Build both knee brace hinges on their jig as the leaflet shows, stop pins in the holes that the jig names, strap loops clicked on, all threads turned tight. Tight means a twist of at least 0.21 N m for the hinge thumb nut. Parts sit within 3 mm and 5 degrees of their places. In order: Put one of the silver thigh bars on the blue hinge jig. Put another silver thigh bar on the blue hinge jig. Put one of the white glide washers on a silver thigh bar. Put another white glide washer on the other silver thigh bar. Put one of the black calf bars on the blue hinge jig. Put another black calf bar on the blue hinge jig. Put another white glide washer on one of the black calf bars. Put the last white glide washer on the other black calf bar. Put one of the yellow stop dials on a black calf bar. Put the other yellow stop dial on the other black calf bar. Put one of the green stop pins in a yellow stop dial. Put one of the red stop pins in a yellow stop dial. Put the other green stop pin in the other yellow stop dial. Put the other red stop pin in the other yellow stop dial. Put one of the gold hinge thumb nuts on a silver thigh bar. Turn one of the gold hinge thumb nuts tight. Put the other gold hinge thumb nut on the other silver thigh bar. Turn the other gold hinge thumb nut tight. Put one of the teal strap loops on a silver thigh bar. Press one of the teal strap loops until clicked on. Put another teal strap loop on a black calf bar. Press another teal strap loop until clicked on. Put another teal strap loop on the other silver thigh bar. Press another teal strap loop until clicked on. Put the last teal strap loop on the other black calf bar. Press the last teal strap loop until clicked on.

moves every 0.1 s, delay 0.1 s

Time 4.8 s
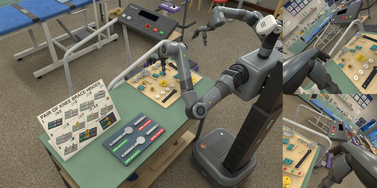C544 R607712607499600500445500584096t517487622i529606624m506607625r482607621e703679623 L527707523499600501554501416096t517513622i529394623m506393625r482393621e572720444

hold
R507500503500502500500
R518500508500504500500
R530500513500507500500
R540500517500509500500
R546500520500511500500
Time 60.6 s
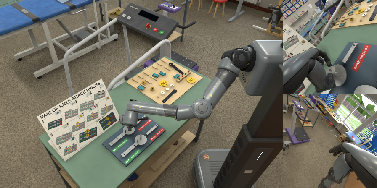C544 R706666575500600500534500594096t517487622i529606623m506607625r482607621e780633518 L480768459499600502537502407010t518472608i525437609m506455563r486457556e572697427

L500506500
L500505500
L501505499
L501506499
L500506500
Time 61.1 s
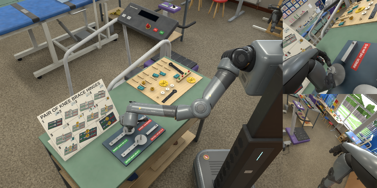C544 R706667575500600500534500594096t517487622i529606623m506607625r482607621e780633518 L480771459499600502537502407010t518472608i525437609m506455563r486457556e571698428

L500505501
L500505500
L500506500
L500505500
L500505500
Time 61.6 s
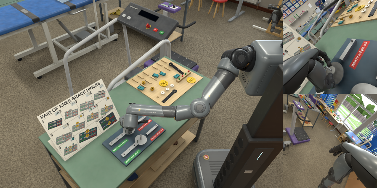C544 R706667575500600500534500594096t517487622i529606623m506607625r482607621e780633518 L480774459499600502537502407010t518472608i525437609m506455563r486457556e571699430

L500506500
L500505500
L500503500
hold
hold
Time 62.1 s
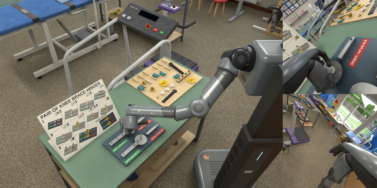C544 R706667575500600500534500594096t517487622i529606623m506607625r482607621e780633518 L480777459499600502537502407010t518472608i525437609m506455563r486457556e570700431

Lt501497499
Lt500498499i500502499
L500499500t500501500i500499500
L500498500
L500498499t500502500i500498500
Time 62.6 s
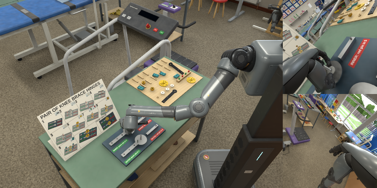C544 R706667575500600500534500594096t517487622i529606623m506607625r482607621e780633518 L480777459499600502537502407010t517473608i525436609m506455563r486457556e570700431

L500497499t500506501i501493500m500501504r500501504
L500488500t500511501i501488500m500500506r500502506
L501478502t500509501m500500506r500502507
L507472509500501500500t500504499m500500506r500501505
L514472520i500499500m500500505r500500504
